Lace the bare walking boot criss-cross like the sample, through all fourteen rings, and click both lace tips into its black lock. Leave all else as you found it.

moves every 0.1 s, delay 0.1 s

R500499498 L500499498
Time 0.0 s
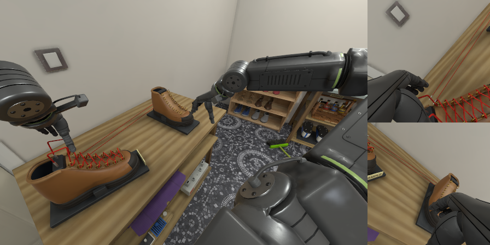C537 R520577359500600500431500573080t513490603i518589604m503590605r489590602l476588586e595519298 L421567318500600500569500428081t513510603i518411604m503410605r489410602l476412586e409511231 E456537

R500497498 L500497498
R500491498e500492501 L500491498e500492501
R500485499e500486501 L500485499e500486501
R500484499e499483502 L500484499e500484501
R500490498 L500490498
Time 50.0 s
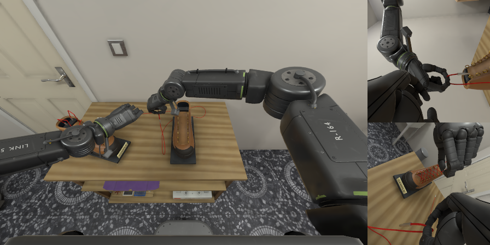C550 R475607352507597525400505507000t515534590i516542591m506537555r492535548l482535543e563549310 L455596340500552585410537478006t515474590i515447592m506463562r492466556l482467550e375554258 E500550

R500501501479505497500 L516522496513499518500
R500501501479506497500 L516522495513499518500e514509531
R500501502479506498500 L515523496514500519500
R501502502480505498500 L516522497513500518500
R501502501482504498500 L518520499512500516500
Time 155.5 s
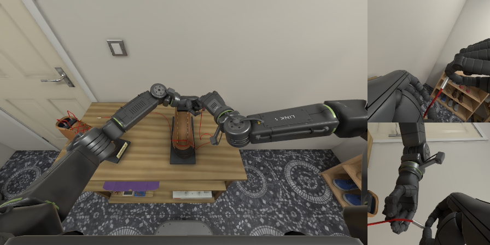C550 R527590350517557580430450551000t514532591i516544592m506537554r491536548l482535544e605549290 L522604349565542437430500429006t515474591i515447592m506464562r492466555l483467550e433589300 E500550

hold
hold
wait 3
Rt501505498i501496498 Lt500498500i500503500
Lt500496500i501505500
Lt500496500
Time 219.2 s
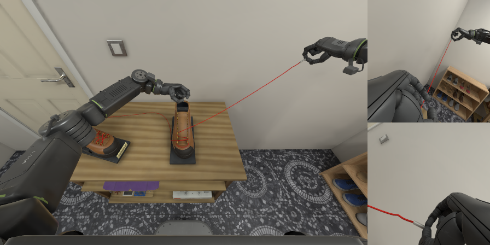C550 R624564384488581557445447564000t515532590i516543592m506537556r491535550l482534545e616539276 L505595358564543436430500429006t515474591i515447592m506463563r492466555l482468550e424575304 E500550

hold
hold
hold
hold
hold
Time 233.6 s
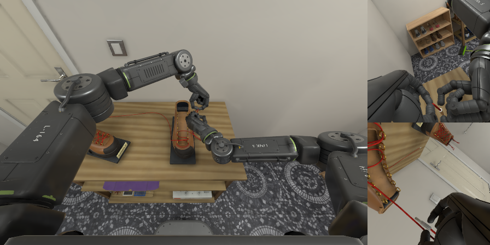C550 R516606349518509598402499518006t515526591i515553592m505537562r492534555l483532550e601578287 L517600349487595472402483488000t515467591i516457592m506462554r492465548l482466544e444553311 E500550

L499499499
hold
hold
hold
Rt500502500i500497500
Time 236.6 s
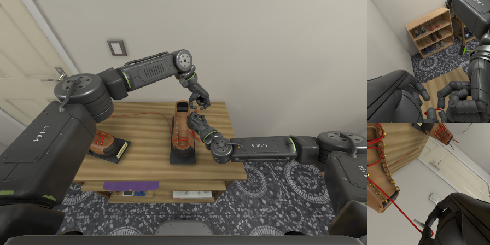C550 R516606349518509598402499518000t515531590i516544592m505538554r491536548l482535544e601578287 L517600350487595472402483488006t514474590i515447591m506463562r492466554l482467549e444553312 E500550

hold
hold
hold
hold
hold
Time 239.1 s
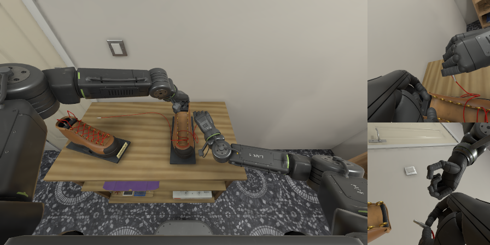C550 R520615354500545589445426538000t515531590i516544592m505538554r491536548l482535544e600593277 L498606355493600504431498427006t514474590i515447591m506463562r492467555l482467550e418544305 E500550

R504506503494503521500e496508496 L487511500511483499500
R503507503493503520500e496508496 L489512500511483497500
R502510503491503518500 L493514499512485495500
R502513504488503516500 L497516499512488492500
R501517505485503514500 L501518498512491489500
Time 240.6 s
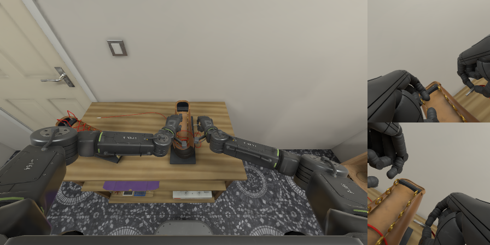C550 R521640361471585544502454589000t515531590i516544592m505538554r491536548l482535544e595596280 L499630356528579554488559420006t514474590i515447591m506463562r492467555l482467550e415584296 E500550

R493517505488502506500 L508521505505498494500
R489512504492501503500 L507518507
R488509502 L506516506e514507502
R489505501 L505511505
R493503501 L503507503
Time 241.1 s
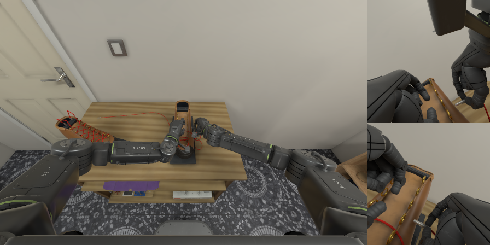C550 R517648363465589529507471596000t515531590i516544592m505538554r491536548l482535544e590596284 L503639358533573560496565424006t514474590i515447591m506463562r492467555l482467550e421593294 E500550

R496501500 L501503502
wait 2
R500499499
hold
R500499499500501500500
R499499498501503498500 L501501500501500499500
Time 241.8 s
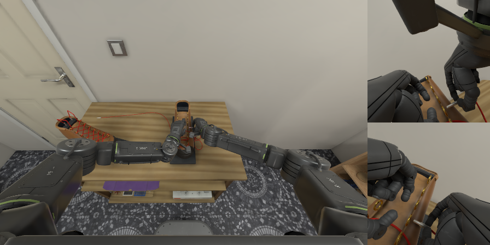C550 R515649364465589529507471596000t515531590i516544592m505538554r491536548l482535544e588597285 L504641360533573560495565424006t514474590i515447591m506463562r492467555l482467550e423593294 E500550

R497499498503505496500 L501502500
R495499497504506494500 L502504501502501498500
R494498497504506494500 L501505502502501498500
R492498498503504496500 L501506503503501498500
R492498499502502498500 L502506503503500498500
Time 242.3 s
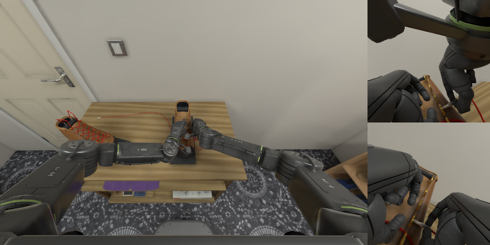C550 R514649363473590535512467594000t515531590i516544592m505538554r491536548l482535544e585599284 L504643361535571562496567426006t514474590i515447591m506463562r492467555l482467550e424594294 E500550

R491498499e492499504 L502506503503500498500
R492498498e493499504 L502505503502500498500
R493498498e495499504 L502505503502501498500
R495499498 L502505502502501498500
L502504501
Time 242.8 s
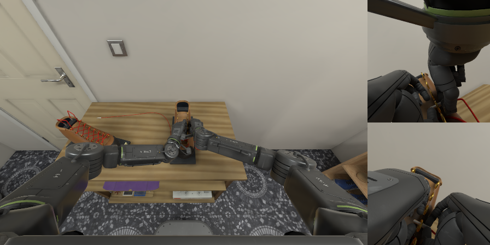C550 R511648363474590536512466593000t515531590i516544592m505538554r491536548l482535544e582600286 L505646362538567564498570428006t514474590i515447591m506463562r492467555l482467550e427597293 E500550

L501502500502500499500
L500501500
hold
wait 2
Lt500496500i500505500
hold
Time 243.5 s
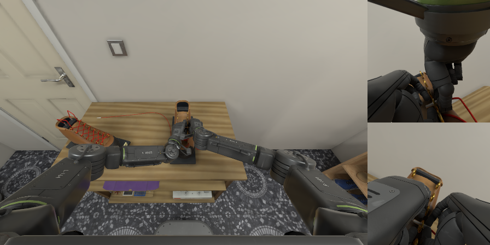C550 R510648363474590536512466593000t515531590i516544592m505538554r491536548l482535544e582600286 L506647363539565565499571429006t514474590i515447591m506463562r492467555l482467550e428598293 E500550

Lt500496500i500505500
Lt500497500i501505500
Li501505500
Lt500497500i501505499
Lt500497500i499500500
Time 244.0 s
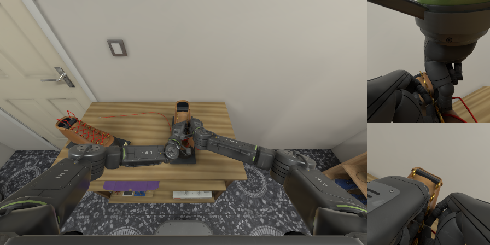C550 R510648363474590536512466593000t515531590i516544592m505538554r491536548l482535544e582600286 L506647363539565565499571429000t514469590i516455592m506463562r492467555l482467550e428598293 E500550

Lt500501500i500501500
Lt501498499i501504498m500500499l500500499
Lt501497498i501506497m500500497r500500498l500500498
hold
Lm500500497r500500497l500500498
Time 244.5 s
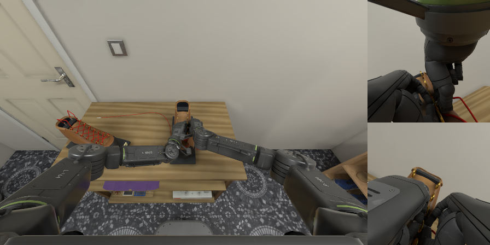C550 R510648363474590536512466593000t515531590i516544592m505538554r491536548l482535544e582600286 L506647363539565565499571429000t515468590i516456592m506463561r492467555l482467549e428598293 E500550

Lt500496498m500500497l500500498
Lr500500498
Lm500500497r500500498l500500498
hold
Rt501502499i500498498
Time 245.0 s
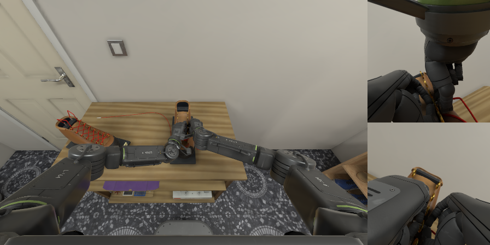C550 R510648363474590536512466593000t515531590i516544592m505538554r491536548l482535544e582600286 L506647363539565565499571429000t515468590i516456592m506463556r492467551l482467547e428598293 E500550

Rt500501500i500501500 Lm500499499r500499499l500499498
Rt500499500
Rt500498500i500502501
Rt500497500i500503500 Lr499499499
Rt500497500i500504500
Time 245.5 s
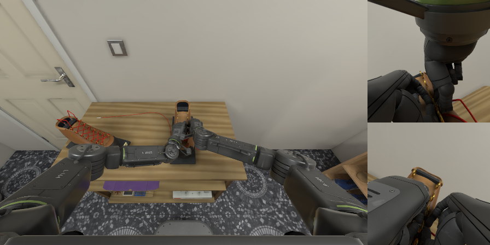C550 R510648363474590536512466593000t515530591i516545592m505538554r491536548l482535544e582600286 L506647363539565565499571429000t514468590i516456592m506462555r492466550l482466544e428598293 E500550

Rt500496500i499509500m500499503r500499502l500499502
Rt500498500i498509500m500500505r500498503l500498503
Ri498508500m500500505r501498503l501498503
Rm500500505r501498503l501499503
R500500500m500500502r500500502
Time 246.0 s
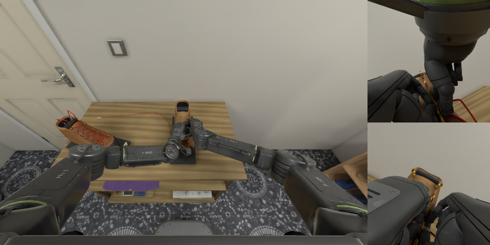C550 R510648363474590536512466593007t515526591i515553590m505537558r491534551l482533547e582600286 L506647363539565565499571429000t514468590i516456592m506462554r491465549l482466544e428598293 E500550

Ri499503502m500500502r500500502
Rl500500501
Ri499502502r500500502l500500501
Ri499502502m500500501l500500501
hold
Ri499501502
Rm500500501
Ri499501502 L500500500
Ri499501502
L500500500
hold
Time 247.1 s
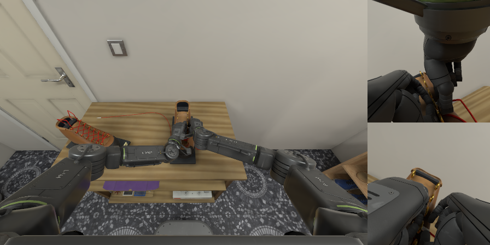C550 R510647363474589537512465593007t515526591i515553592m505537562r492533555l482532550e582600286 L506647364539565565499571430000t514468590i516456592m506462554r491465549l482466544e428598293 E500550

hold
R501499499 L498499499499499501500
R502496498499500500500 L496498498498497503500
R505492497497500500500i499501501 L493497498497495505500
R506488497493500500500i500499499 L492496497496494506500
R508486498489500500500 L491495496496494506500
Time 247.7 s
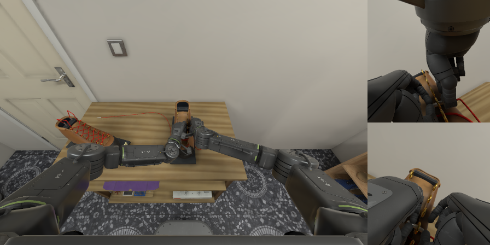C550 R512646362474590535512468594007t515526591i514555593m505537562r492533555l482532550e583599286 L504647363533569565499569428000t514468590i516456592m506462554r491465549l482466544e428598293 E500550

R508486499486500500500 L491496496496495505500
R506489500487500500500i500499499 L491496497
R504491500490500500500 L491497498499498502500
R502495500494500500500 L492497499
L495497499
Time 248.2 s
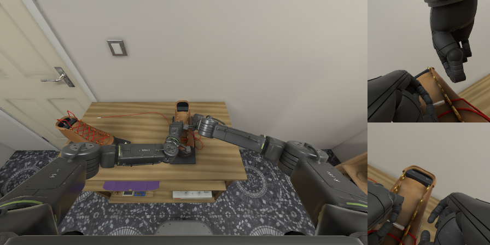C550 R514641362474595518513485598007t515526591i515553592m505537562r492533555l482532550e586593289 L500645362525573563499566425000t514468590i516456592m506462554r491465549l482466544e425596293 E500550

hold
L499499499
R500499499
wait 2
R502497498 L498498499500500499500e499497502
R505494497500500502500 L496496499500500497500e497496501
R507491496500500503500 L494495498501499496500
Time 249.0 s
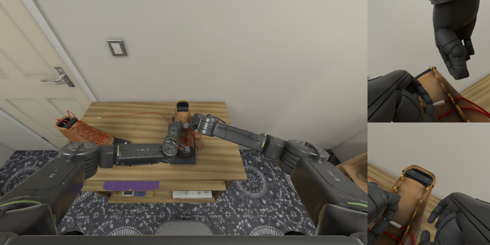C550 R515641362474595517513486598007t515526591i515553592m505537562r492533555l482532550e586592290 L499645362525573564499566425000t514468590i516456592m506462554r491465549l482466544e424596293 E500550

R508491495500500504500 L493494498
R509490494500499504500 L493494497501497500500
R510489494500499504500 L494493497500496504500
R510487495499498504500 L494493496500495507500
R509485496499497505500 L495492495499494510500
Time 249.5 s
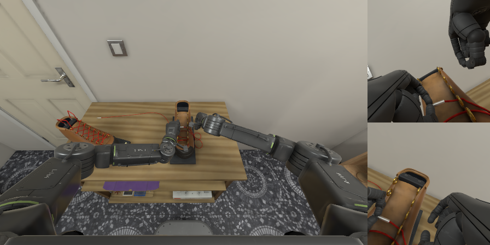C550 R518637360469594517513487598007t515526591i515553592m505537562r492533555l482532550e592591287 L496643362525572565503566425000t514468590i516456592m506462554r491465549l482466544e421595292 E500550

R508483496498496506500e516486498 L494490494499493512500
R508483497498494506500 L493488493498493514500
R507482497497492506500 L491486494497494516500e499498501
R506480499496491507500 L488482495496496517500e495499498
R505479499495490507500 L483478498496500517500e486495496
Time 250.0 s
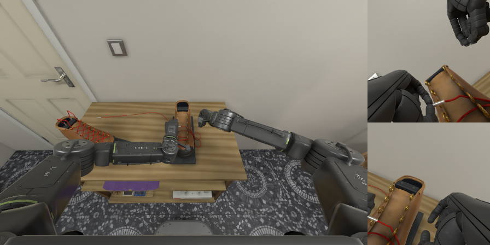C550 R521630359460591512506490599007t515526591i515553592m505537562r492533555l482532550e599585286 L492638359504576565498565424000t514468590i516456592m506462554r491465549l482466544e421593294 E500550

R504478500495489507500 L478473501495505515500
R503478500495489507500 L471469507494511512500
R502478500495489508500 L465465512494514509500
R501478499496488508500 L460463515496516506500
R500479500496488508500 L457462516498516504500
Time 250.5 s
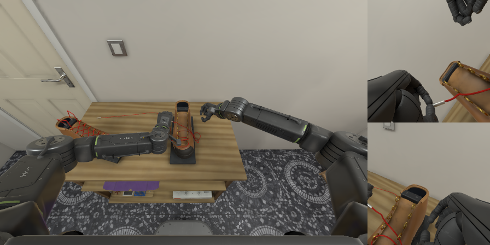C550 R523621359449586497491498600007t515526591i515553592m505537562r492533555l482532550e603577286 L482627361493580559477556420000t514468590i516456592m506462554r491465549l482466544e409585292 E500550

R498480500496489508500 L453462517500515501500e458461480
R495481500495489508500 L450463519501513499500e463463478
R492482499495489508500 L449463519502512498500e467466476
R489483499495489509500 L449463518502511498500
R486485499495489509500 L449462515502508498500
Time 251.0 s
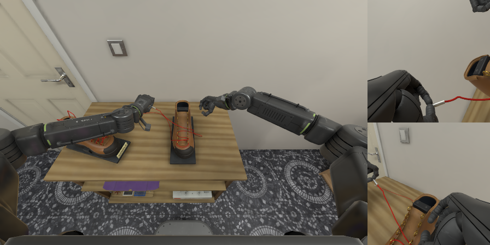C550 R522612359441579482473502596007t515526591i515553592m505537562r492533555l482532550e604573287 L461610370504581559458555428000t514468590i516456592m506462554r491465549l482466544e391568284 E500550

R483486499495489509500 L449461513501506498500
R482488499495489509500 L449460511
R481488499495490510500 L449460510
R480488500496490510500 L450460509
R481488500496490509500 L450461509
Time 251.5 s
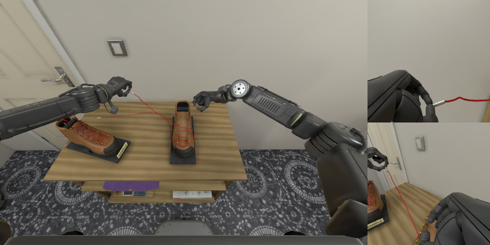C550 R514606358435568466457504590007t515526591i515553592m505537562r492533555l482532550e598576292 L439593377511580559453557432000t514468590i516456592m506462554r491465549l482466544e382554274 E500550

R481488500496490509500 L448464509500500499500
R481488499495490509500 L446470510501500498500
R481489499495490509500 L442479510501500496500e504476500
R481489499495490509500 L441490510501501494500e502498502
R482490499496491508500 L441504509501502492500e501518508
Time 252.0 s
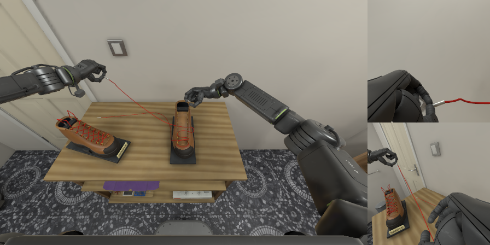C550 R505600359433555451443503582007t515526591i515553592m505537562r492533555l482532550e587579297 L415579382514579560455559433000t514468590i516456592m506462554r491465549l482466544e382537271 E500550

R484491500497492507500 L443514509501502490500e504528514
R487492500497494506500 L450521507502501490500e506532519
R490493499497495505500 L460522506502501491500
R494494498498496504500 L472518504501501493500
R496496498499497503500 L483513502501500495500
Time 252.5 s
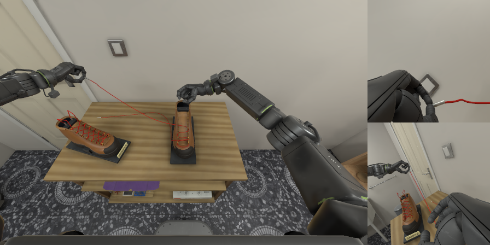C550 R499596359434545440433501575007t515526591i515553592m505537562r492533555l482532550e578579301 L391585386527575561462566435000t514468590i516456592m506462554r491465549l482466544e384547276 E500550

R498497498499498502500 L492506500
hold
hold
hold
hold
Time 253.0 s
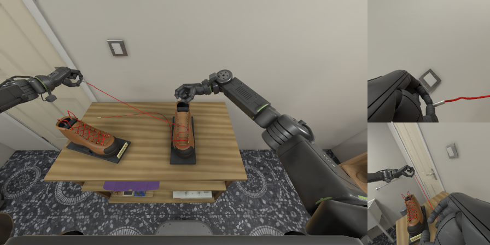C550 R497595358435542437431500572007t515526591i515553592m505537562r492533555l482532550e575579302 L386589387530573561465568436000t514468590i516456592m506462554r491465549l482466544e386551280 E500550

hold
hold
R503499499 L503498498
L504498497
hold
L502498498
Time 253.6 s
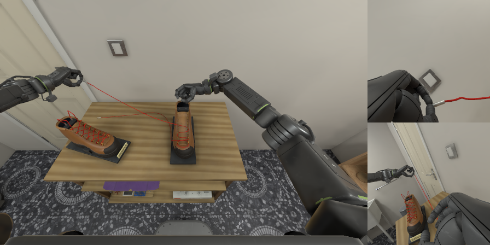C550 R497595358435542437431500572007t515526591i515553592m505537562r492533555l482532550e575579302 L387588387530573561465568436000t514468590i516456592m506462554r491465549l482466544e386551279 E500550

hold
hold
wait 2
L514499496501501504500
L529499493501501509500
L545499489502501514500
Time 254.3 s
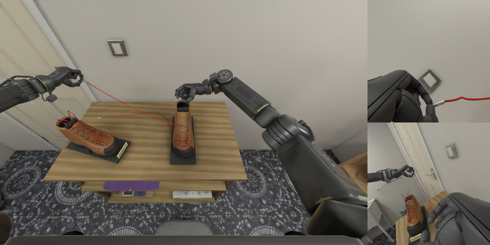C550 R498595358435542437431500572007t515526591i515553592m505537562r492533555l482532550e575579302 L388588387529573561464568436000t514468590i516456592m506462554r491465549l482466544e386551279 E500550

L556499487503501517500
L562499486503502520500
L565500486503502521500
L567501486503502521500
L567501485504502521500
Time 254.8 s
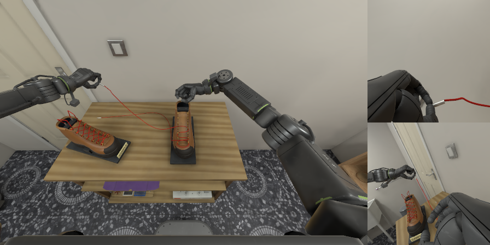C550 R498595359435542437431500572007t515526591i515553592m505537562r492533555l482532550e575579302 L411589383510576564446558439000t514468590i516456592m506462554r491465549l482466544e381548271 E500550

L566501484504502520500
L564501482503501518500
L562501478503501513500
L559501474503501508500
L557501469504502503500
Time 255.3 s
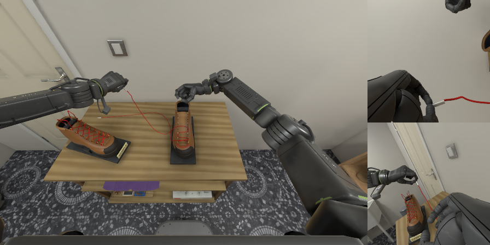C550 R497595359435542437431500572007t515526591i515553592m505537562r492533555l482532550e574579302 L438590375490572568430544443000t514468590i516456592m506462554r491465549l482466544e383547275 E500550

R499500497 L554501465504502498500
R491503495 L552500462505502496500
R482507492 L550500461504502494500
R472511488 L547500464504502495500e512512516
R468514486e487508500 L541500468503502495500e513509517
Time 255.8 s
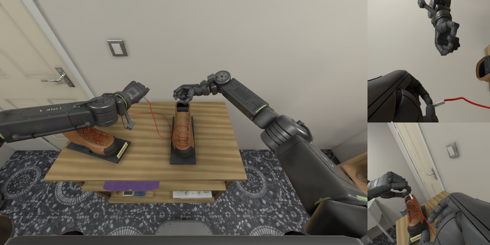C550 R494596358435542437431500572007t515526591i515553592m505537562r492533555l482532550e573580302 L462590360492568573429548448000t514468590i516456592m506462554r491465549l482466544e385553279 E500550

R470513485e489507500 L531500476503501496500
R477511486 L521500484
R485508489 L511500491
R491505492
L502499498
